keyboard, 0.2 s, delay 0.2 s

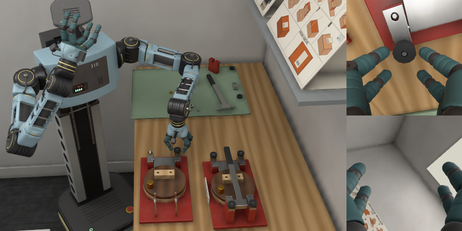R -293 602 1238, 36 -75 55, -42 -66 -63, 99, tips 19 -58 131, 19 58 131, -19 58 131, -19 -58 131. L 17 1201 1294, 2 100 8, -97 0 24, 38, tips 19 27 131, 19 -27 131, -19 -26 131, -19 27 131. Base. Camera 1282, 0 63 78, 100 0 0

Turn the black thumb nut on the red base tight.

L> x27 thumb 0 -2 0 index 0 4 0 middle 0 4 0 ring 0 -4 0
